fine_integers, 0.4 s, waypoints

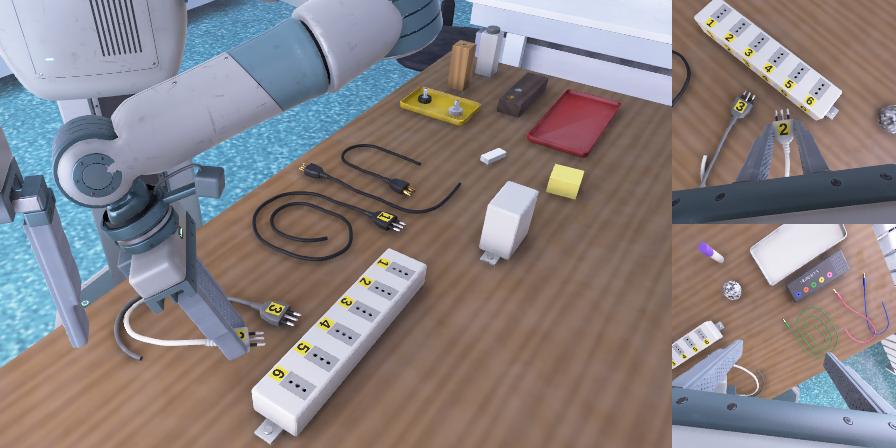R 739 -48 245, 0 0 -100, 0 -100 0, 128. L 610 137 57, 11 38 -92, 99 -5 9, 33. Camera 1080 129 584, -76 21 -62, 26 97 1
73875,-4828,24484,31409,-3,-33,12800,60986,13742,5748,-20788,-20062,-5178,3264

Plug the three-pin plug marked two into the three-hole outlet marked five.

73845,-4741,24490,31402,-6,-20,12800,61421,17425,9069,-21683,-21876,1412,2266
